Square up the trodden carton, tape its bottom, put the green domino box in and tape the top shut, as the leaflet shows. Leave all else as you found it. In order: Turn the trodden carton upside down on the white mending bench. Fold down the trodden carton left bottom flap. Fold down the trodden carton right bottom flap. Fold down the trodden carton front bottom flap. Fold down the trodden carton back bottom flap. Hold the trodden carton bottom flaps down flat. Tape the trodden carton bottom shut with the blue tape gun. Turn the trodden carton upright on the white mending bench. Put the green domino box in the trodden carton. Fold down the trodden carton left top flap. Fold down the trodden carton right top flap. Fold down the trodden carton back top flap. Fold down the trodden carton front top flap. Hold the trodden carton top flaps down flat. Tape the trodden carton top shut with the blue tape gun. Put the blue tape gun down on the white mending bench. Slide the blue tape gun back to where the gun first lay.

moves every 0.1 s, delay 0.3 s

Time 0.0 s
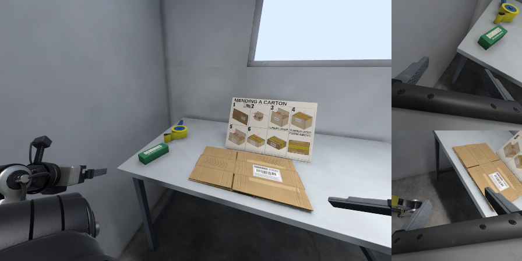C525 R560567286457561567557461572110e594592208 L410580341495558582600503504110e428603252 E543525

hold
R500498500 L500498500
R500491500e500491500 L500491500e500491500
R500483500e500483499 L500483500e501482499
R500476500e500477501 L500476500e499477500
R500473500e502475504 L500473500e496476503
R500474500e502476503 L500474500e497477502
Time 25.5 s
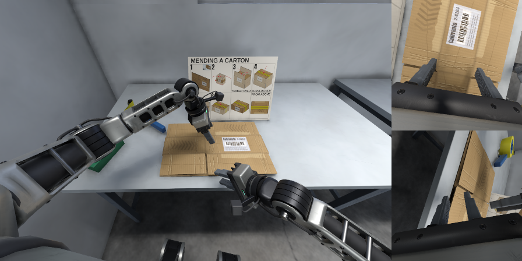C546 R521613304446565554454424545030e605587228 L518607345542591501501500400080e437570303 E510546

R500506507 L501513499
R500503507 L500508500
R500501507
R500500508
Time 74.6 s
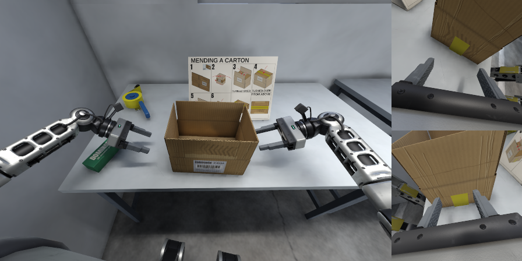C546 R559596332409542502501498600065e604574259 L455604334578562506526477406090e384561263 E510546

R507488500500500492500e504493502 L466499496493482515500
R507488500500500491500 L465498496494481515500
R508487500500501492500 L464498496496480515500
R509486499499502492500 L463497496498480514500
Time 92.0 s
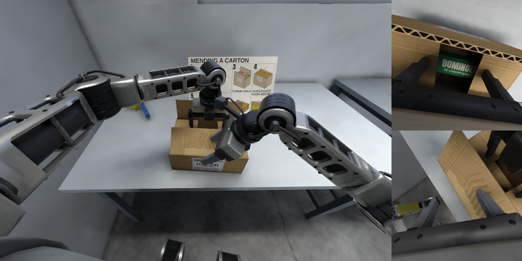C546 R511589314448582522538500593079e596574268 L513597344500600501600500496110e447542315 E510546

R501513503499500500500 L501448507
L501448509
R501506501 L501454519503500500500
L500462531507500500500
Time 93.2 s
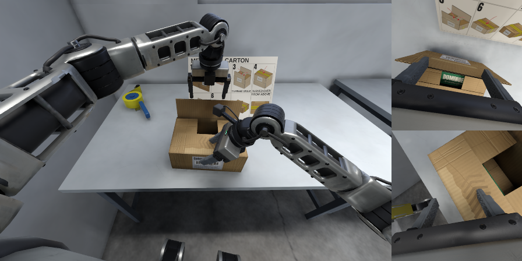C546 R511595317447582523538498592079e596575267 L513575364501598520600500496110e452529316 E510546

L500514476491499501500
L500518477490500500500
L499523480490500500500
L499526483490500500500
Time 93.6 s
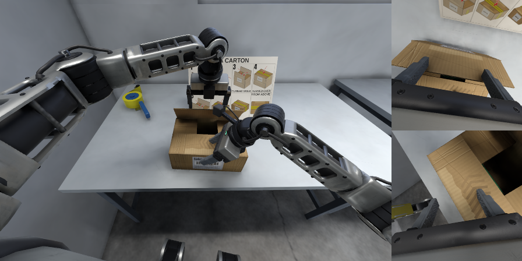C546 R511595317447582523538498592079e596575267 L512579353501598517600500496110e446532316 E510546

L499527487492499501500
L499525490494499501500
L500522493
L500517495
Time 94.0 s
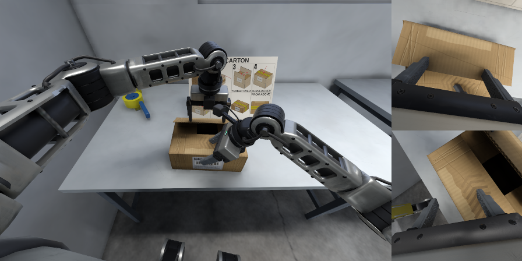C546 R511595317447582523538498592079e596575267 L512588345500600504600500496110e445538315 E510546

L500511497
hold
hold
hold
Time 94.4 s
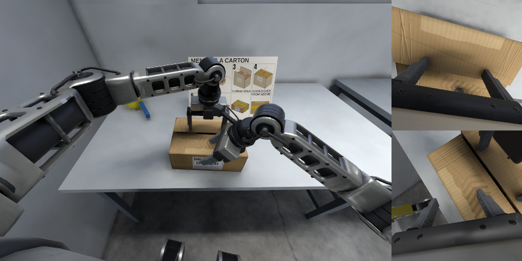C546 R511595317447582523538498592079e596575267 L512595342500600501600500497110e445541315 E510546

R501506501498500500531 L496480510499501500460
L490457519499501500460
L477449521500500500470
R502503501 L465456514
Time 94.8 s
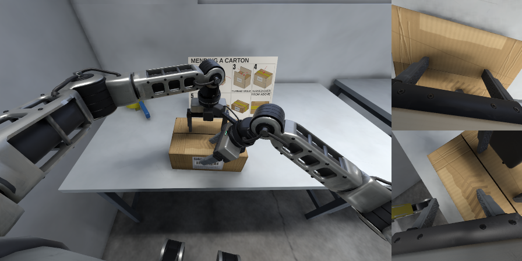C546 R511595317447582523538498592079e596575267 L512595342500600500600500496109e445540315 E510546

R502489498 L455462511501499501500
R501473495 L450470511504498501500
R501462494 L451486519510494503500
R499460497 L454501529517490505500
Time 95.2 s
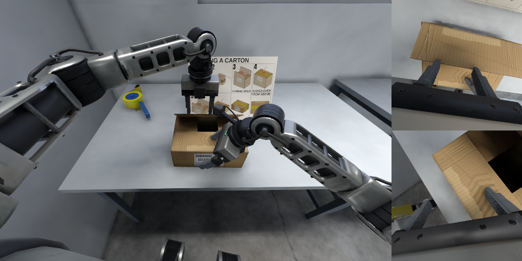C546 R511594317447582523538499593110e596575267 L501575349500600501600500496065e436530315 E510546

R494468512501500503500 L457512535520488506500
R487479528502500506500 L457516536521488506500
R482489536503500508500 L457521536521488506500
R480495537504500509500 L458524535522487505500
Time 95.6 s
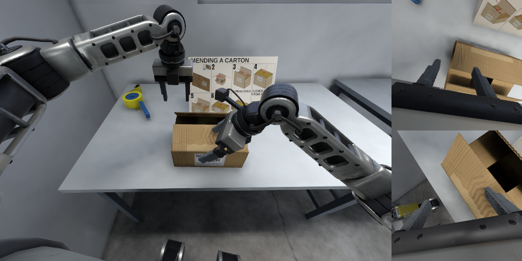C546 R511579316447582522538500592110e594568273 L480570359494598518600505507065e422529311 E510546

R480497537504500510500 L458527534522487505500
R481499535504500509500 L458531534522488506500
R488513522503500506500 L458534533521488506500
R496527508502502502500 L459536532520488505500
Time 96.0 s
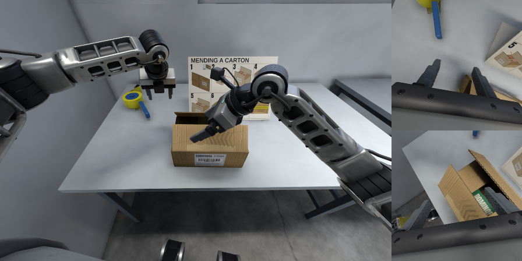C546 R503575331438574526538500592110e587568278 L462579374481587545596507528065e413534307 E510546

R500530499501511500500e500521484 L461538530520489505500
R501525496500521500500 L466537527519490505500
R500523494500527500500 L479524516512494503500
R501522493500528500500 L493509506
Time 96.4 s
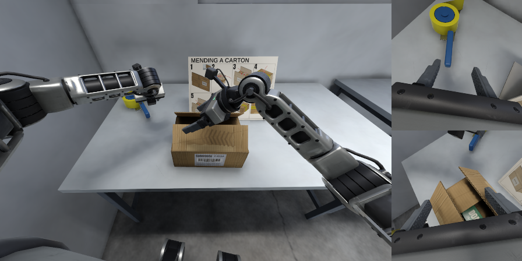C546 R499581338434569530540500591110e584573276 L444594388464568564589504546065e412543305 E510546

R500520492500526500500 L500500501
R499521492499522500500
R498519494499516500500
R500518495498510499500
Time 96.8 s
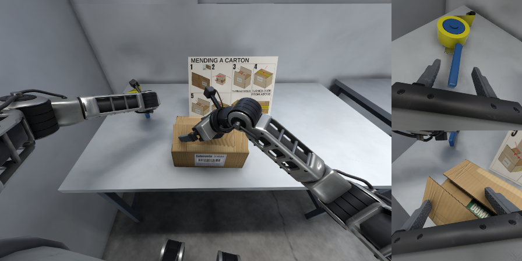C546 R499589336449568553571499570110e581582269 L437602393457557570585500552065e413548305 E510546

R499513497498505499500
hold
hold
hold
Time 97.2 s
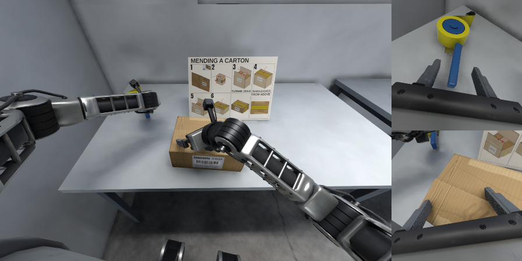C546 R499594334460567563584500554109e577587266 L437602393457557570585500552065e413548305 E510546

hold
hold
L500501501
hold
hold
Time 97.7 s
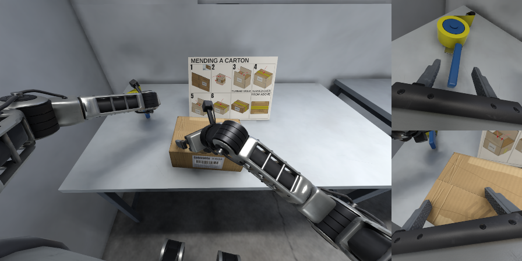C546 R499594334460567563585501553110e577587266 L437602394457557570585500552065e414548305 E510546

hold
L494515509
L489528518
L488532520
L490527517e518511504
L491523514500501500500e517505505
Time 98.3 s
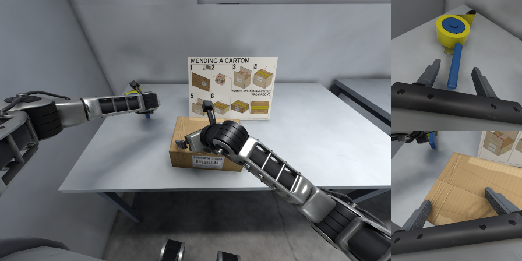C546 R499594334460567563585501553110e577587266 L434608397457557570585500552065e417550306 E510546

L493518511e515502505
L496510507
hold
hold
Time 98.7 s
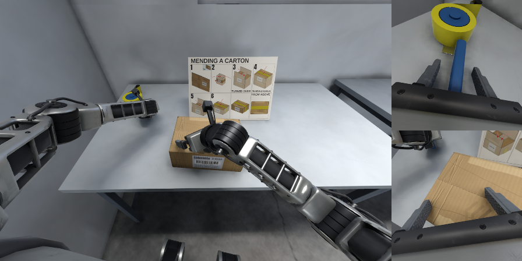C546 R499594334460567563585501553110e577587266 L430618403458557570586500552065e424554308 E510546

hold
L500500500500500500460
L500500501500500500460
L500501501500500500460
L500501501500500500465
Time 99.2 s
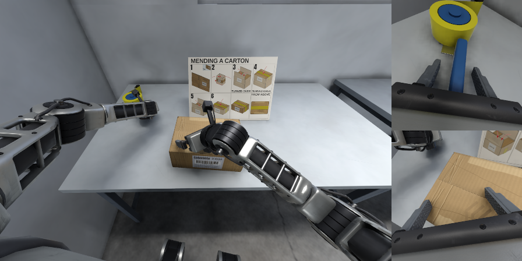C546 R499594334460567563585501553110e577587266 L430618404458557570586500552065e425554308 E510546

L500501500
hold
hold
hold
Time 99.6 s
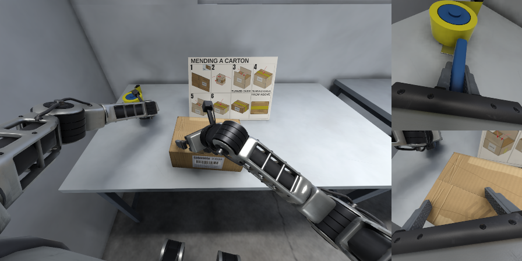C546 R499594334460567563585501553110e577587266 L430618404458557570586500552022e425554308 E510546

L500497500
L500482500
L499462499499501501500
L498448493498506504500
L498444484497511507500
L498443477495515510500e459465483
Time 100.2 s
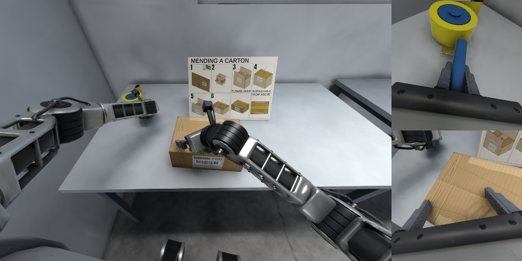C546 R499594334460567563585501553110e577587266 L431614403458559569586500552022e421550308 E510546

L498443473493518511500e462464481
L500443472493520512500
L502445471493520513500
R501507500 L506446472494521513500
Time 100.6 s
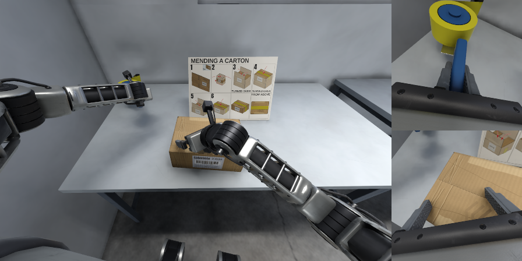C546 R499594334460567562585501553110e577587266 L430594397464560571592509538022e408539303 E510546

L509449474495522513500
L512453476496522513500
L514456477497522514500e489483485
L517459478497522514500
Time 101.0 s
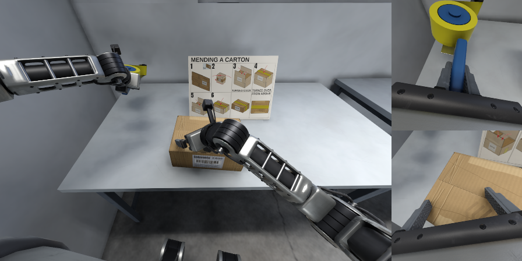C546 R498593334460567562584501554110e577586266 L432568383478565573595530503022e393525291 E510546

L518462479498522513500
L521466480499522513500
L523468482500522513500
L526471483500522513500
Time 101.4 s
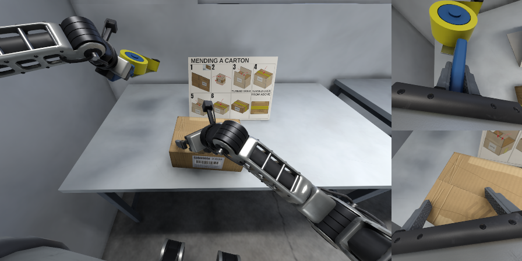C546 R499594334460567562584501554110e577587266 L438552373489568573583546470022e389520286 E510546

L528473484501522513500
L529476485502522513500
L531479486502522513500
L532483487502522513500e509485505
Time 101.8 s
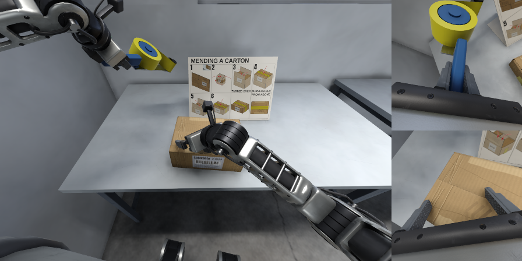C546 R499594334460567562584501554110e577587266 L446541365499569572562557446022e389516285 E510546

L535485488502522512500
L536487488503522512500
L537489489503522512500
L539492490504521512500
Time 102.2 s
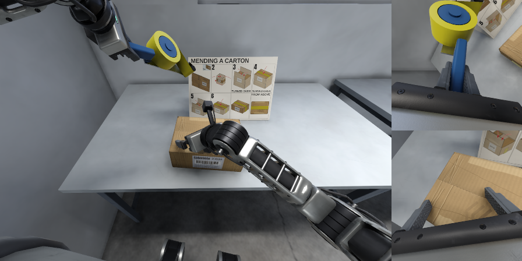C546 R498594334460567562584501554110e577587266 L461532358510570571524567430022e394509288 E510546

L541494491504521512500
L543496491504522512500
L544497492504522511500e524488513
L546500494505522511500e527488513
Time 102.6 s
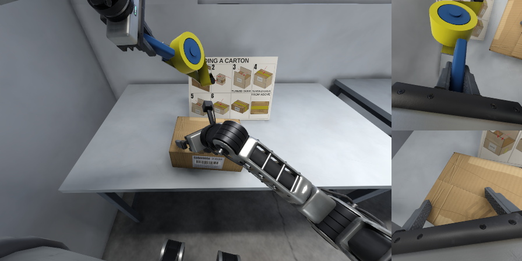C546 R498594334460567562584501554110e577587266 L477528353518571568487570430022e402504294 E510546

L547501494506522512500
L548504495506521512500
L549505495505521511500
L551507496505521511500
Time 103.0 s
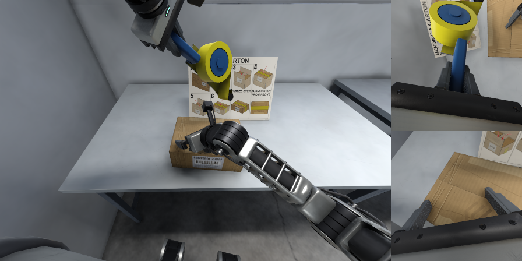C546 R498594334460567562584501554110e577587266 L497528350526572564452567444022e415499300 E510546

L553508496506522511500
L554511497507522511500
L554513498506521512500e545500507
L554516497506520512500e549501504
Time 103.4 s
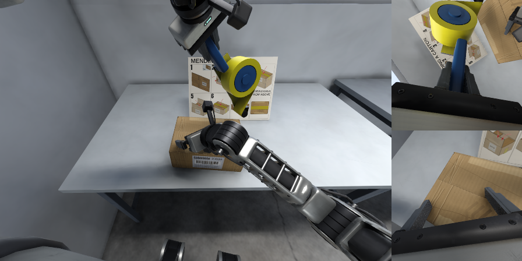C546 R498594334460567562584501554110e577587266 L518531348532573560425558468022e432497306 E510546

L551520494505518513500e549504501
L541525490504512513500e547505498
L532529486502507514500
L525532483502503514500
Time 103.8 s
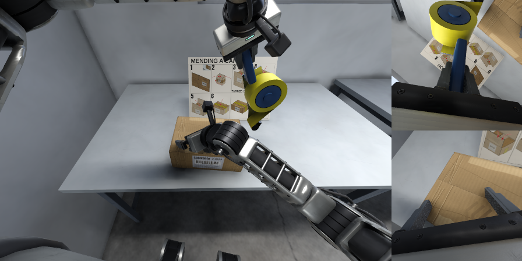C546 R498594334459567562584501554110e577587266 L541537347535575556410543498022e453498308 E510546

L520531483501501513500
L512519490501500508500
L504506497
hold
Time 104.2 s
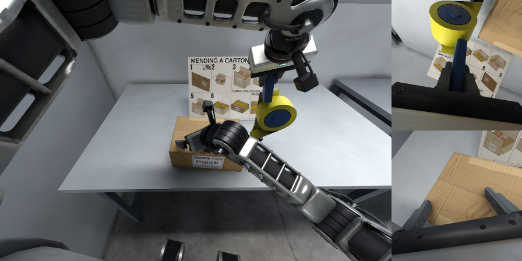C546 R498594334459567562584501554110e577587266 L555550340523580556403522509022e472501305 E510546

hold
R501510500 L489501501
R501514500 L480502502
R501516500 L478501503
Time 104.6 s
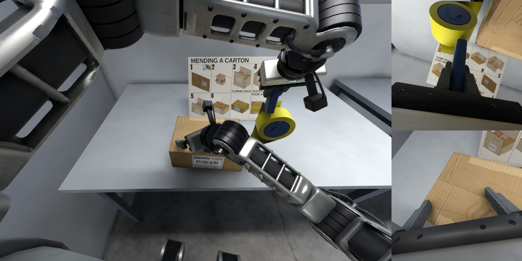C546 R499594334460567562584501554110e577587266 L557553339519581556402517509022e475502304 E510546

R502517499 L484500502
R502517499 L486500502
L485498502
L486491503499499501500
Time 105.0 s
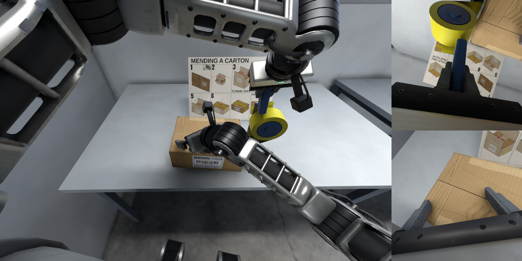C546 R498594334459565564584500554110e578587265 L550554339519581556402517509022e467500307 E510546

L489483503499500502500
L488478502500500501500
L486476502500500499500
L487474503500500498500
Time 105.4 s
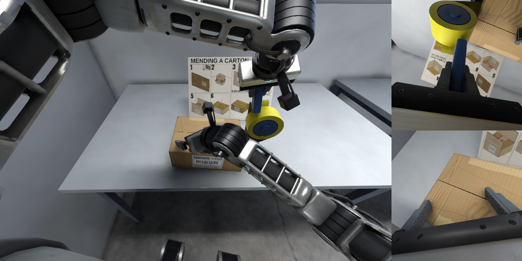C546 R498594334459565564584500554110e577587265 L546553339523580556403523508022e461500308 E510546

L488475503500500498500
R502514499 L483484502500500498500
R502511499496501496500 L478495503500500496500
R502507497497506494500e499492510 L472503504500500495500
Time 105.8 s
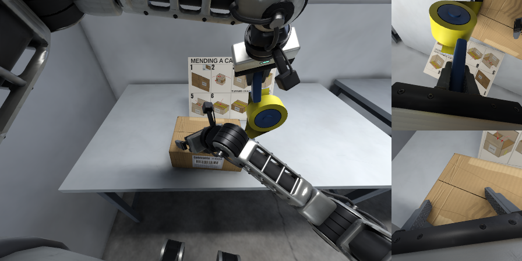C546 R498594334459565564584500554110e578587265 L541541340529578555405529508022e453496307 E510546

R502503494500511493500e510469530 L471507504499500495500
R504502492501517493500e515451542 L472508503499500496500
R508504492500520495500e505449541 L474508503499499497500
R507505490499522498500e491460532 L475508502499499498500
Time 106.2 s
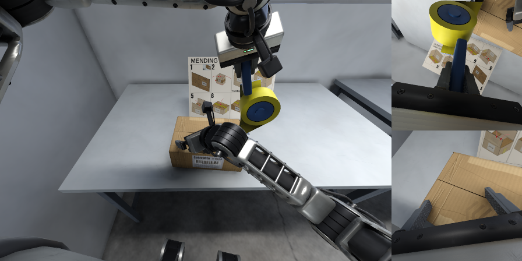C546 R498594333465567565587499549110e579582270 L532539341534576555407535509022e439497307 E510546

R506506489498523499500e481473523 L475508502499500498500
R504506489498523500500e476485516 L473508503499500498500
R503507490498522502500e477493510 L471508504499500498500
R502507493499515502500e484498505 L466508504499500498500
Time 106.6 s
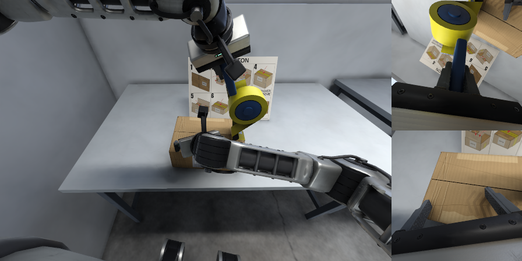C546 R500594329487567573598496521110e578566284 L521541342540574555410543508022e425501306 E510546

L459510504499500497500
L449512505499500495500
R501506500 L441514506499500493500
L436515507498500492500
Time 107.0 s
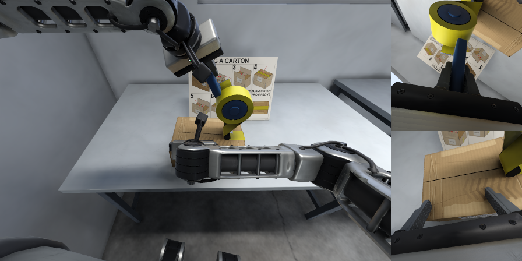C546 R501594325502567574600500497110e572564287 L510542343545571554413549507022e414505303 E510546

L434516507498500492500
L433517507499499492500
L434518507499499492500
L440517507499500494500
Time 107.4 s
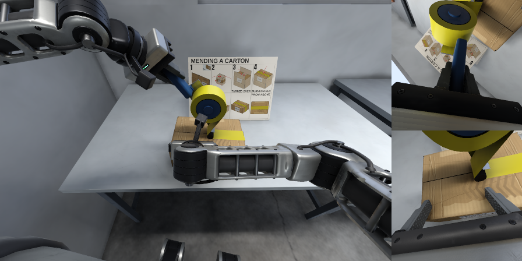C546 R501594325503567575600500496110e571564287 L483546345557564552423563507022e386521281 E510546

L447514506499500496500
R501507500 L456511505499499498500
R501509500e501497502 L462508505499499499500
R501511500e501494503 L468506504499500500500
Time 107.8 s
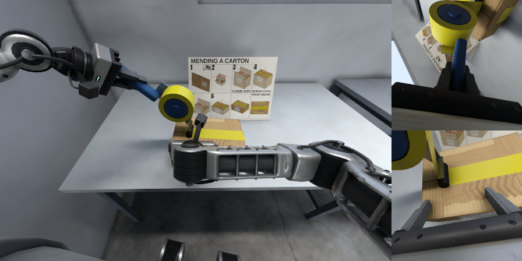C546 R501594325503567575600500496110e571564287 L458551347566554552434575506022e376529261 E510546

R501513500497500500500e501494503 L472504504500500500500
R501515499e501495502 L481504503500500499500
R501516499e501497501 L491503503500499496500
R502517499e501500499 L502505502
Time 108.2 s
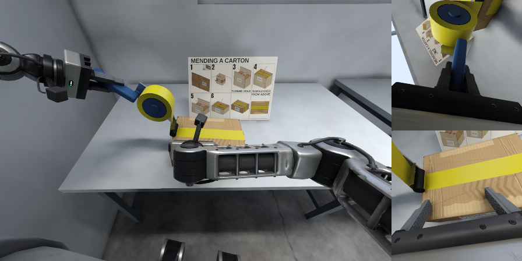C546 R501594326503566575600500496110e571561288 L442554348568553551436577505022e375531254 E510546

L511503501
L513503500500501497500
L509506500
L506514500
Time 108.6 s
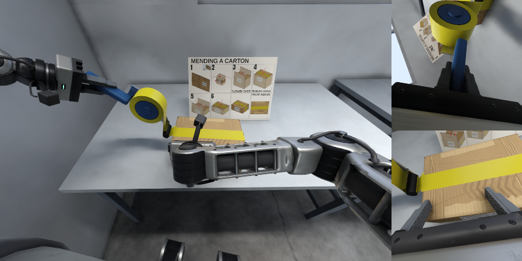C546 R501595326503565576600500496110e571559289 L439556349568552552437578505022e374531254 E510546

L506520500
L505524500
L505525500
L504522500
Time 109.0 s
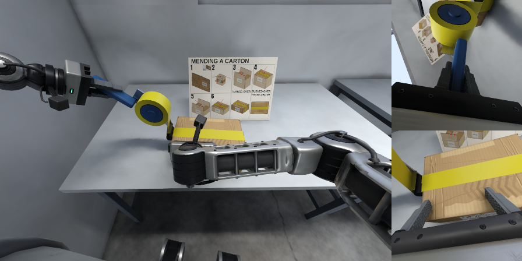C546 R501595326503565576600500496110e571559289 L442560349568552552436577506022e375531255 E510546

L505516500
L506505500498500497500
L509494500499500499500
L515482499500501503500
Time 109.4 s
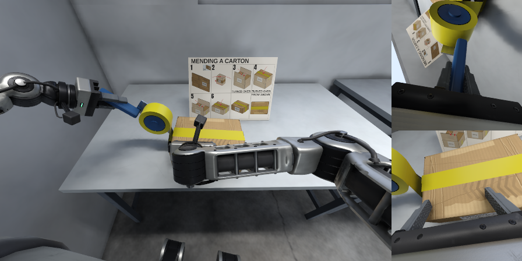C546 R501595326503565576600500496110e571559289 L442571349568552552436577506022e375531255 E510546

L521474499500501507500
L524472499500501510500
L524475499501501510500
R502517499 L521482499501500507500
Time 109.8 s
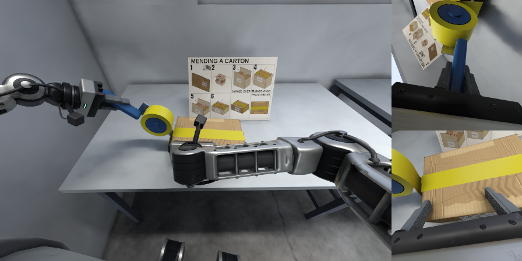C546 R501595326503565576600500496110e571559289 L444569348564556552432573506022e375531256 E510546

L516489500501500504500
R502515499 L497495502500501498500
R502512499e502497501 L474499504500501492500
R502509499e502492503 L458501505499500489500
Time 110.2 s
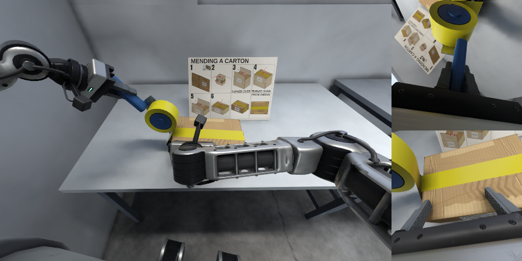C546 R501595326503565576600500496110e571559289 L453559347551567553418557506022e377529265 E510546

R501507499e502492503 L455501505499499490500
R502506500e501496501 L470500504500499493500
Re501499500
L500499500
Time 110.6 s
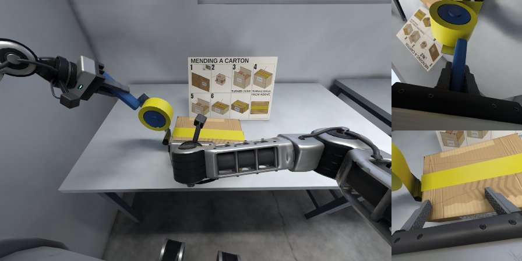C546 R501594325503566575600500496110e571555291 L442558348558563552424565507022e375530256 E510546

hold
hold
hold
hold
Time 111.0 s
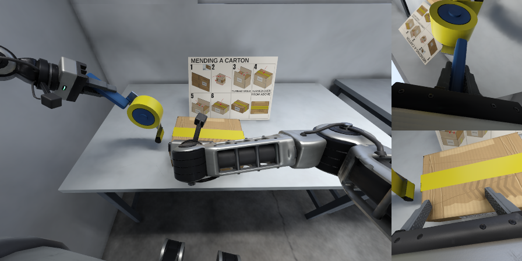C546 R501594325503567574600500496110e571555291 L436558349559561553426567506022e374530254 E510546

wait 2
R503499498497499499500e502490503 L496496500492493498500
R504492497496499498500e503479506 L491493500484486497500
R505485497497499498500e503473507 L488491501481483496500
R504483496497498499500e504472506 L488492500481483496500
